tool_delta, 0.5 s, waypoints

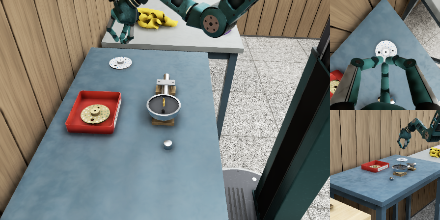R -159 493 987, -24 96 15, 94 20 27, 6, tips 0 -13 150, 9 5 149, -9 5 149. Base. Camera 606, 1 65 76, 100 -2 0

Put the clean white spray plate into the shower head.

R500501529492492501536t500484503i517509504m483509504 B500500500
